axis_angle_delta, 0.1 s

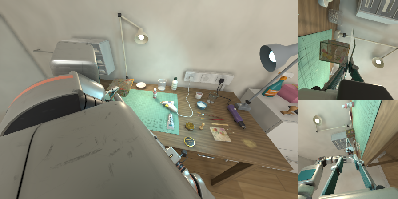R 263 302 122, -6 100 0, 0 0 -100, 38. L 280 832 120, 85 53 2, -1 -1 100, 3. Camera 107 70 606, 43 63 -64, 83 -56 0

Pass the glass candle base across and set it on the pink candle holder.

right position: 0.0 0.0 0.0
left rotation: -0.19 0.98 0.00 0.7; gripper: 3.3
